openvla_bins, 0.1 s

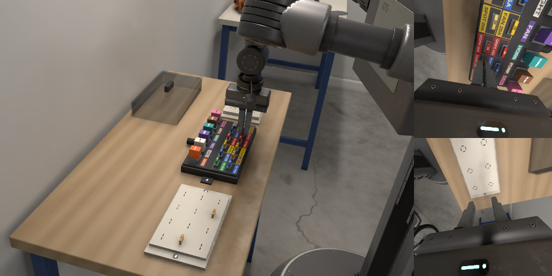R 153 -259 1343, -7 84 54, -96 -20 20, 38. L 100 -25 1162, -7 84 53, -96 -20 20, 4. Camera 639, 7 -84 -53

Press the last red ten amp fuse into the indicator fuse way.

128 128 128 128 128 128 87 128 128 128 128 128 128 44
